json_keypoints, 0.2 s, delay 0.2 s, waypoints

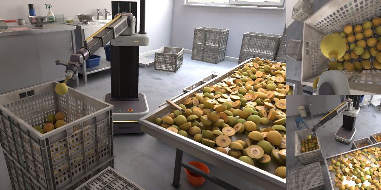R 911 -378 788, 73 -32 -61, -61 -69 -37, 0. Camera 2241 -37 1276, -92 9 -39, 9 100 3
{"arm": {"points": [824.0, -340.5, 860.6, 917.6, -371.5, 791.4, 905.3, -385.4, 783.9]}}

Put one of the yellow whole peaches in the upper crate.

{"arm": {"points": [823.3, -393.8, 859.8, 914.7, -429.0, 789.7, 901.9, -442.5, 782.6]}}
